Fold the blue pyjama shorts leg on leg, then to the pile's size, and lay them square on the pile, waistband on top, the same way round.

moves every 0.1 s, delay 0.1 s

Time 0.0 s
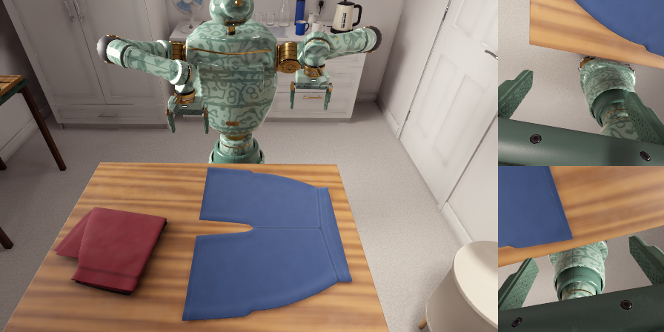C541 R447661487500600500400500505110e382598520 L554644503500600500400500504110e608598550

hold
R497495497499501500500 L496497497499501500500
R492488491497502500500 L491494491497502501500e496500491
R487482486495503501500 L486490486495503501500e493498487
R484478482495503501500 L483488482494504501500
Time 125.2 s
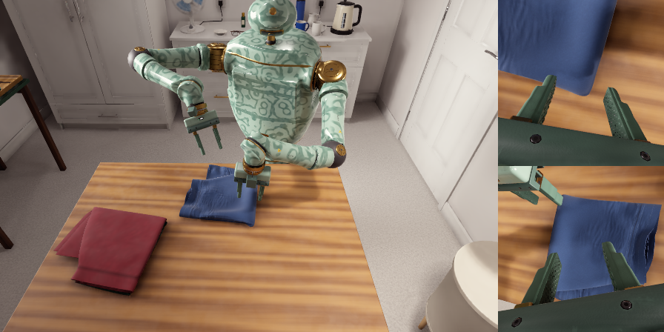C541 R468670470528586458405519475051e399611540 L502693438493600501599507491058e570663461

R488508532522511511500e516468492
R486505529519511511500e515472493
R486501525516510510500e514473496
R487498522513509509500
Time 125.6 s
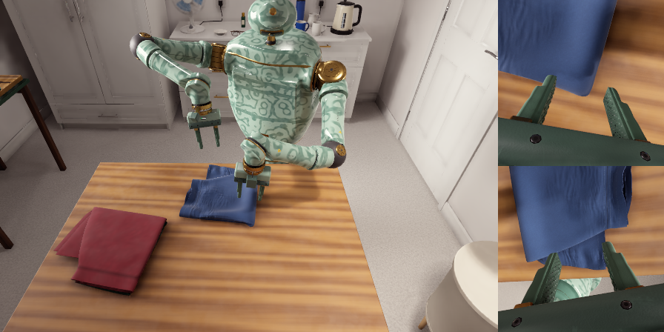C541 R462673483508598483400507495051e405598538 L502693437493600501599507491058e570663461

R489498519511508508500
R491498515509506507500
R493497511506505505500
R495497508504504503500
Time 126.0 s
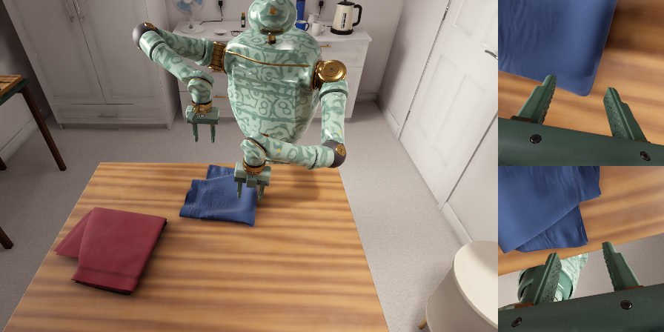C541 R458672490496600497400496506051e408593537 L502693438493600501599507491058e570663461

hold
hold
hold
hold
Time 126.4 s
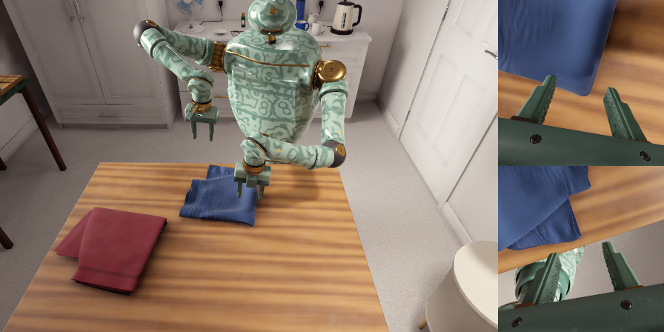C541 R456672492493600501401493509051e409591538 L502693438493600501599507491058e570663461

hold
R501500501
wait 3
R507502499
R514505498
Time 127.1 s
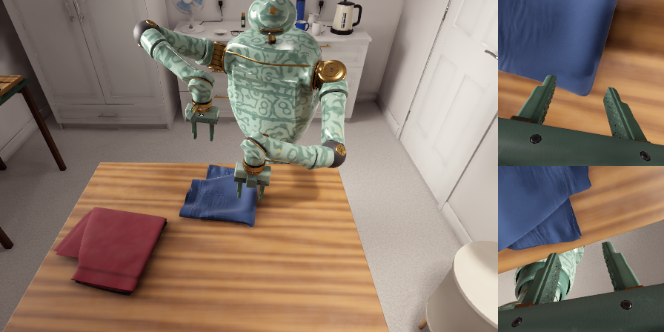C541 R457672492493600500401493509051e409591537 L502693438493600501599507491058e570663461

R519508497
R522509496500500501503
R524510495
R526510495
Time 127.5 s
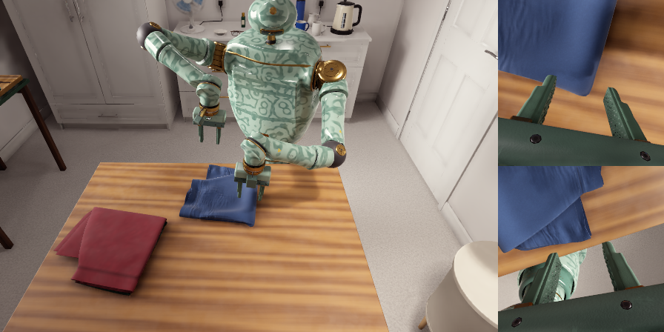C541 R466676491492600501401492509054e417591528 L502693438493600501599507491058e570663461

R528511495
R529512495
R530512495
R530513495500500500503
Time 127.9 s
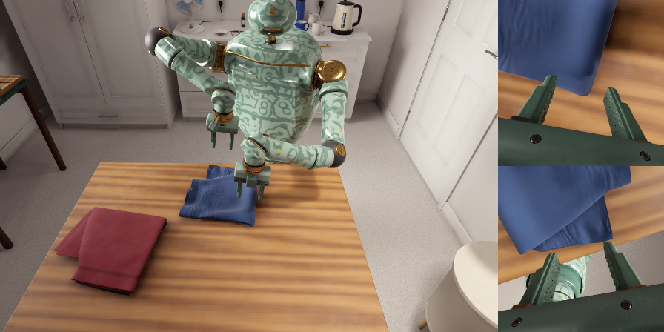C541 R478681488492600501401492509054e427594519 L502693438493600501599507491058e570663461

R530513496
R529513496
R529512496
R527511497500500499503
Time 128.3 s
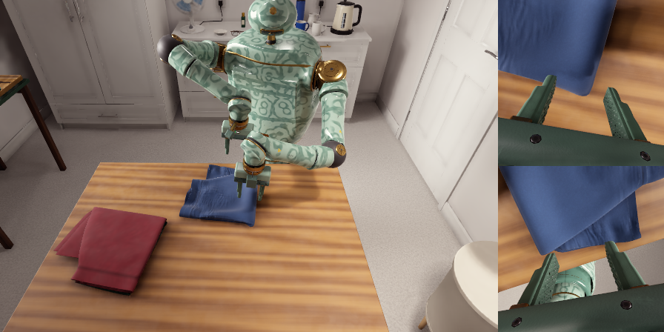C541 R489686487492600501401492509057e436596513 L502693438493600501599507491058e570663461

R525511498
R523510498
R520509498499500500500
R516507499
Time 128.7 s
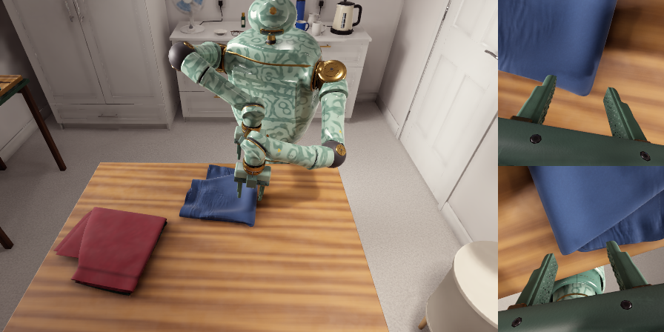C541 R502692485493600501401492509060e448601507 L502693438493600501599507491058e570663461

R509503499
R503501500
hold
hold
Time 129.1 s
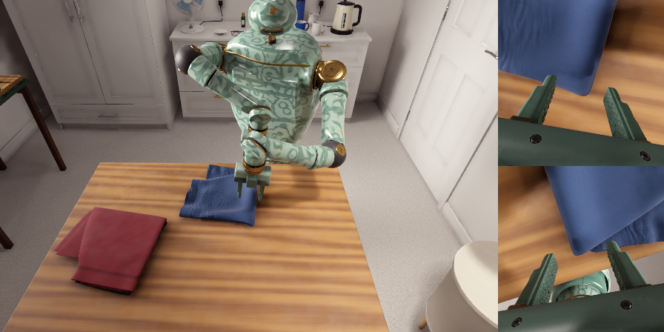C541 R505693485493600501401493509060e450602507 L502693438493600501599507491058e570663461

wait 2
R500503500 L501503500
R501508500 L501508500500499500503
R501512500 L502511499
R501514499500499501503 L502513499
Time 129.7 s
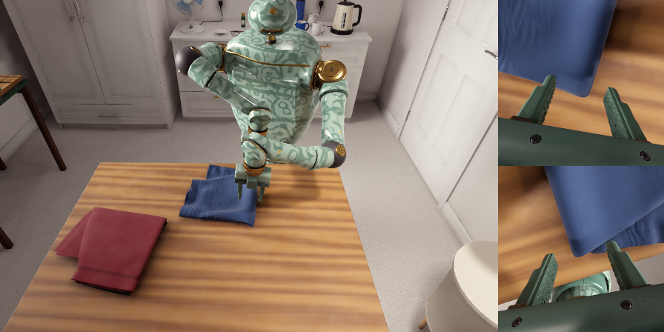C541 R505696485493600501401493509060e451604506 L502696437493600501599507492061e570665462

R501515499 L502515499
R502516500 L503515499500500501500
R501516499 L503515499
R501516499500499501500 L502516499500499501500
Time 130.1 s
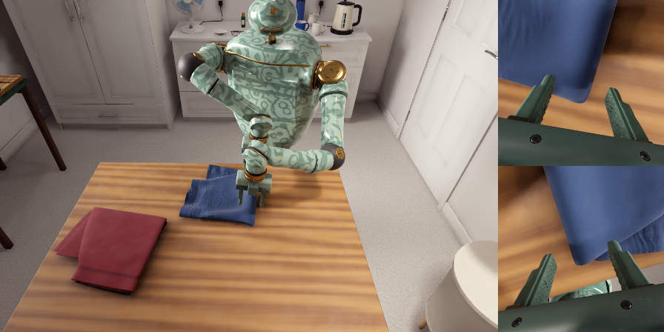C541 R506702484492600501401492508063e452607504 L503701437492600501599508492061e570669464

R502515499 L502515500
R502514499 L502513500500499501503
R501512499 L502511499
R501510500e500511498 L502510500
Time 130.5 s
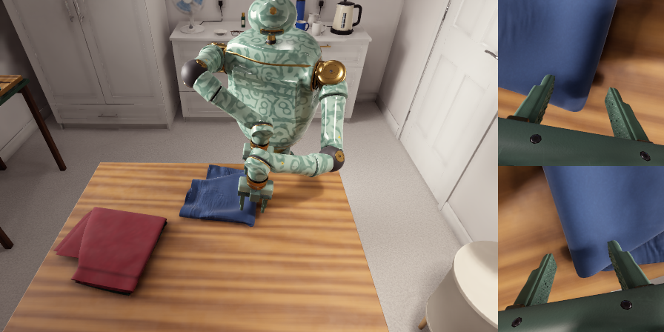C541 R506709484491600501401491507063e455613503 L504708436491600501599509493064e571674467

Re498508499 L501505500
R500501500
hold
hold
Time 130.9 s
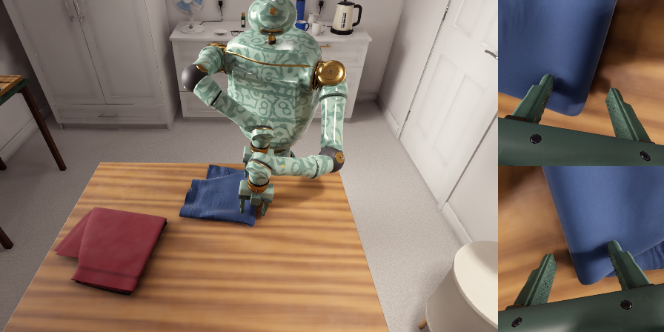C541 R506711484491600501401491507063e454616502 L504710436491600501599509493064e572674468

L500500501
R500501501 L500501501
R500502501 L500503500
R501502501 L500503500
R500502500 L500503500
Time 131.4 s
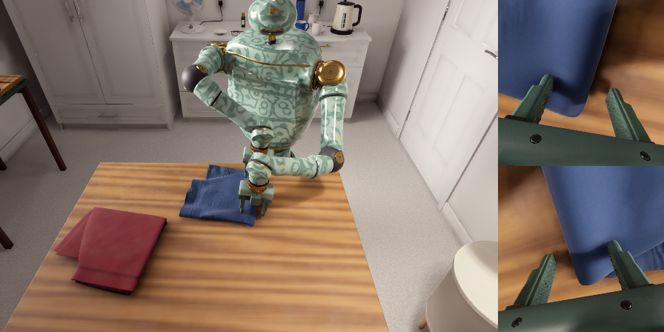C541 R506712484491600501401491507063e454616502 L504711436491600501599509493064e572675468

R500503500 L500503501
R500503501 L500503501
R500503501 L500503500
R500502501 L501503500
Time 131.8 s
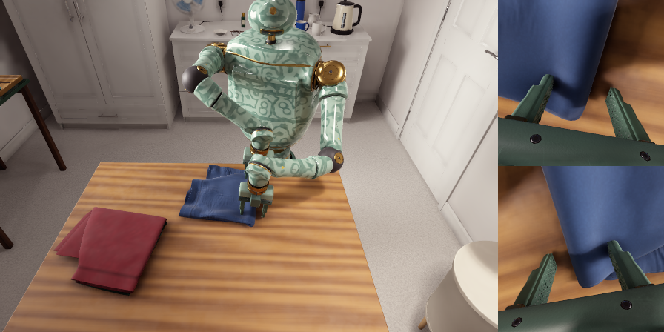C541 R506713484491600501401491507063e454617502 L504713436491600501599509493064e571676469

R500502500 L501503500
R500503500 L500503500
R500503500
R500502500 L500502501
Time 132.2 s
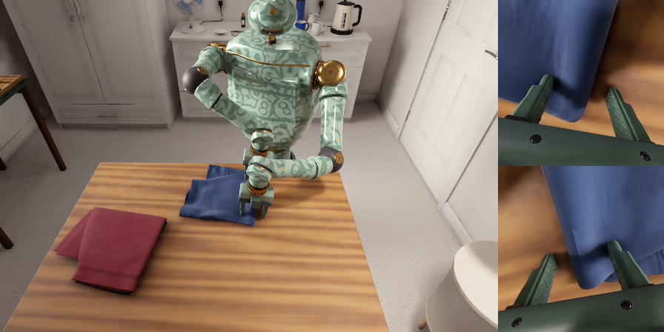C541 R506715484491600501401491507063e455618502 L504714436491600501599509493064e571676469

hold
R500502501 L500502500
L500503500
hold
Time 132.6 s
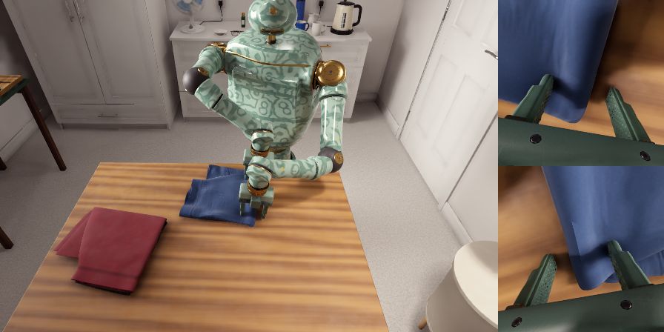C541 R507715484490600500401490507063e455618502 L504715436491600501599509493064e571676469

hold
hold
R500501500501500500495 L500502501500500500495
R499502500501500501500
R498502501500500502492 L499503500500500500494
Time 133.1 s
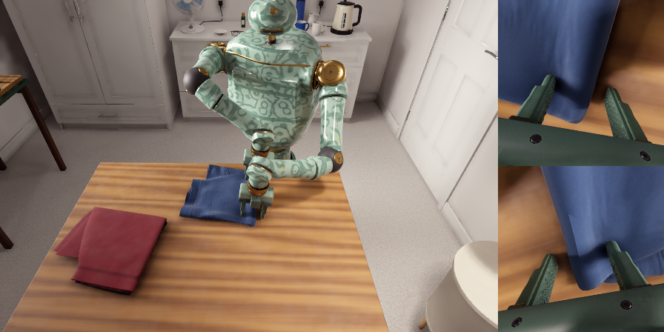C541 R506715484489599501401489507058e456618502 L504715436490600501599510493059e572677470

R497501501 L498503500
R497502501500500501495 L498503500500500501494
R497502500501500501500 L497503501
R497502501501500502495 L498503501500500501495
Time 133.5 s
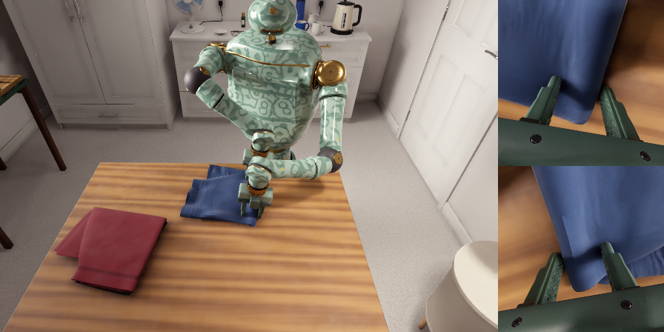C541 R505715484487599501401487507047e456618502 L503715436488599501599512492048e571677470

R497502501 L497503501
R497502501500500502493 L497503500500500501493
R496502501500500502500 L496503500501500502500
R496503500501500503495 L497503501501500502494
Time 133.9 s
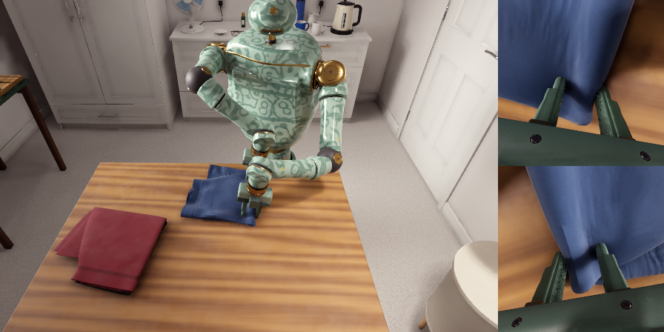C541 R504715484483599501402483507036e458617502 L502715436485599501599515492037e571677470

R496503500501500503500 L497503501500500502500
R496502501500500503493 L497503500500500503494
R495503501 L496503501
R496502501500501500492 L497503501500500500493
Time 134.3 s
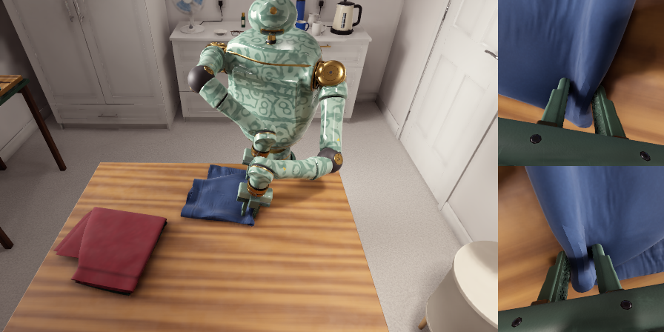C541 R503715484479598501402479507028e459617502 L500714436481598501598519492027e572678471

R495502501 L496503501500500500500
R495503500501500500492 L496503500500500500490
R496502501 L496503500500500500490
R496503501500500500491 L496503500500500499492
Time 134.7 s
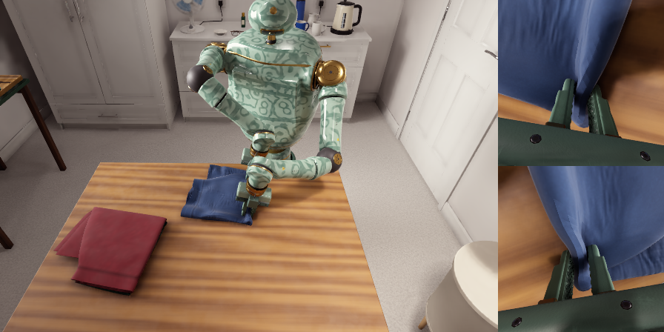C541 R502714484479598502402479507018e458616502 L499714437481598501598519492017e571678471

R495503501 L496503500
R496503501501500500493 L497504500500500499493
R497503501
R498504501501501500494 L499504500500500500494
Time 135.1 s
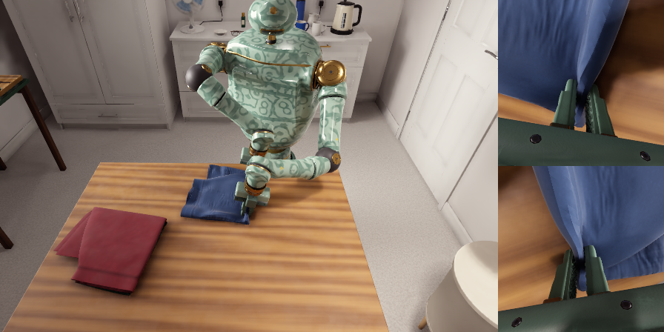C541 R501714484479598501402479507011e457616502 L498714437481598501598519492012e570678471

R498504501500501500494 L499503500500500500494
R498504501500500500495 L499503500501500500494
R498503501501500500495
R499503501501500500495
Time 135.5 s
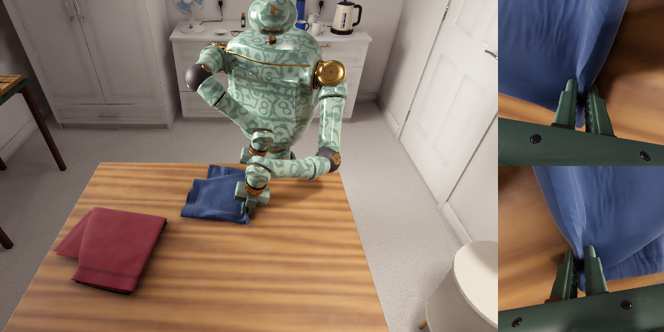C541 R501713484479598501402479507009e457615502 L498714437481598502598519493011e570678471

hold
R499503502
hold
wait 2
R498499502501499499500 L498498500500498500500
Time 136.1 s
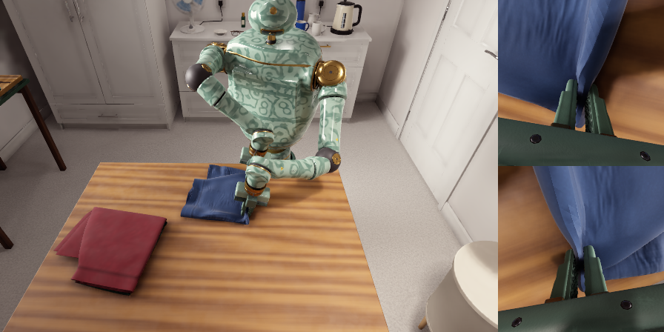C541 R501713484479598501402479507009e457615502 L498714437481598502598519493011e570678471

R497494502502498498500e489502501 L497493500499497500500
R496491501e485502502 L497491500
R497489501e489500502 L497489500500499500500
R497487501e493495502 L497486500
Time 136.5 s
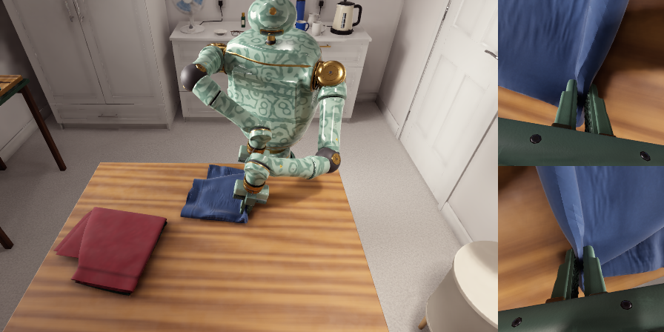C541 R499710484481598502402481505008e453615503 L497710437481598501598519495010e569676469

R497487501e496492502 L496485500
R496486501e496489503 L496485500
R496484501e497489503 L496485500
R496484501e495491503 L496484500
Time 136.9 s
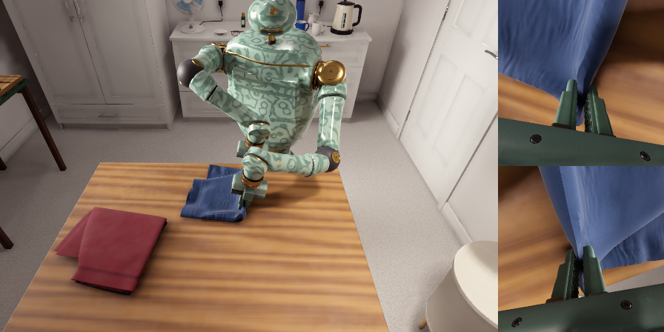C541 R497704484481598502402481505008e450610504 L495704436481598501598519496010e567673467

R496484500500500501500 L496484500
R495483500 L495483500
R495482501 L495482501500500501500
R495482501 L495481501
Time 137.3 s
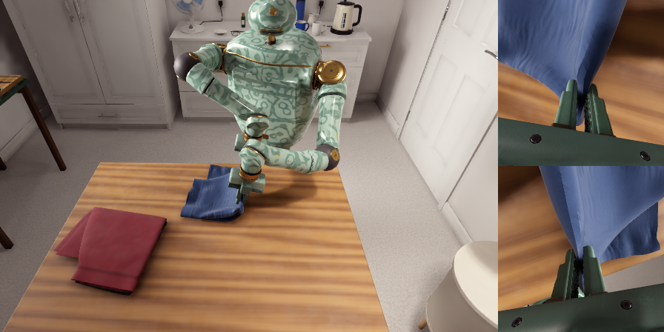C541 R495696484480598502402480505008e448605506 L493697436480598501598520496010e566669464

R495482501 L495481500
R494482501 L494481500
R494481501 L493480501
R493480501500500501500 L493480501
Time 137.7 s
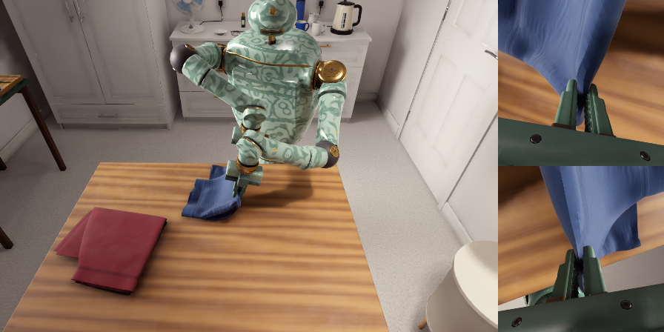C541 R493688484480598502402480505008e445600508 L490688436480598501598520496010e564663461

R493480500 L494480500500500501500
R493480500 L494480500e492489497
R492480500501499501500 L493480500
R491480501 L493480500500499501500
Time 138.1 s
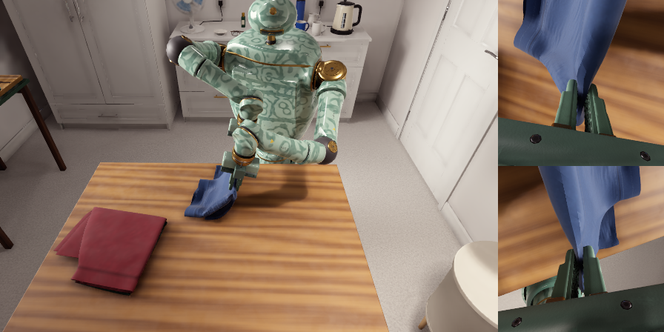C541 R489680484479598502402479504008e442594512 L488680436479598501598521496010e560657460

R491480500500499501500 L493480500
R491480499500498501500 L493480499500498501500
R491481500500498501500 L493480499
R490481499500498501500 L494481498500498501500
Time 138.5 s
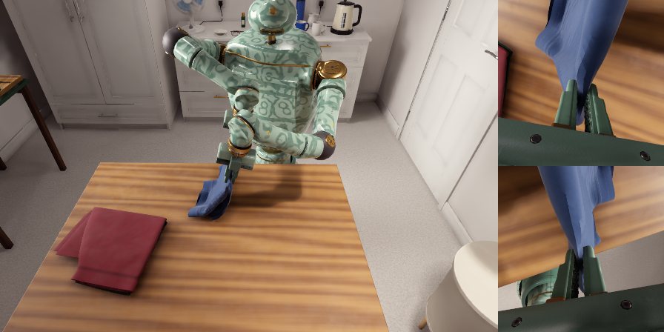C541 R486672483478598501402478502008e440590515 L485673436478598500598522498010e558652458

R489482498500497502500 L494481498500497501500
R489482497500496502500 L495482497500496501500
R489483497500496501500 L495483497500496501500
R489484496500496501500 L496484496500496501500
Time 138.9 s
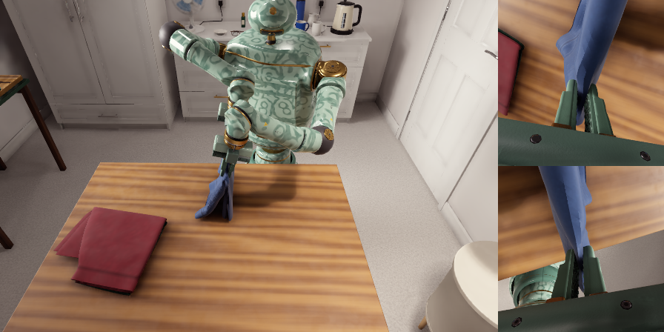C541 R480664482476597500403476497008e436586519 L482664434477597499597523504010e555645457

R488485495500495502500 L497484495499495502500
R488486494500494502500 L498486494499494502500
R489486493500494501500 L499486494500493501500
R488487492500493501500 L499487494500493501500
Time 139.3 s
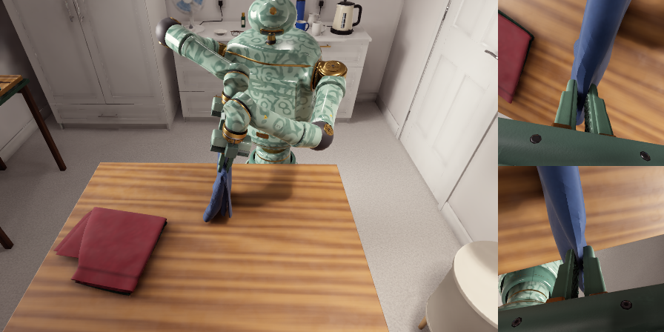C541 R475658479475597498404475489008e433584522 L481658431475597497596525512010e554640456

R488489493500493502500 L499489494500493501500
R493493496500495502500 L500493496500496501500
R498497499500498501500
hold
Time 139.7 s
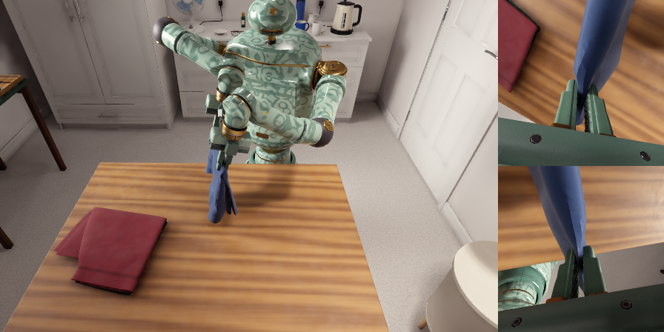C541 R472655476473596496405473482008e431584523 L481655430474596495595527518010e554638456

hold
hold
hold
hold
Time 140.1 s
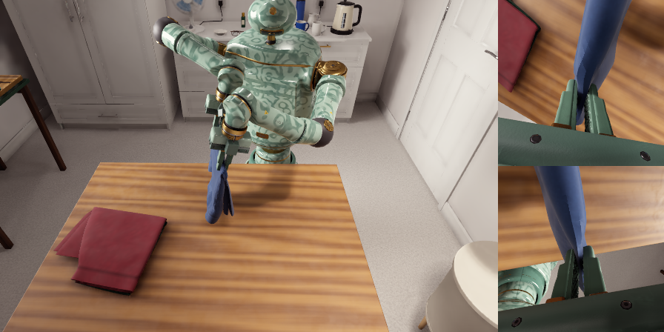C541 R472655476473596496405473483008e431584523 L481655430474596495595527518010e554638456

hold
hold
hold
hold
